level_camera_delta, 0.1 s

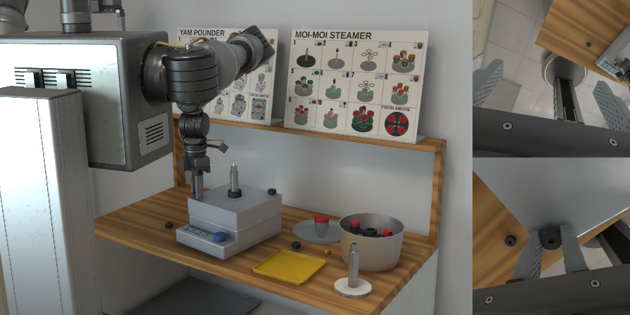R -131 561 1617, 0 100 0, 42 0 -91, 23. L -413 113 1836, 0 100 0, 92 0 -39, 110. Camera 703, -1 27 96, 100 3 0

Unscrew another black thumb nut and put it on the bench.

R499499500500444500477 L499500500500500500500
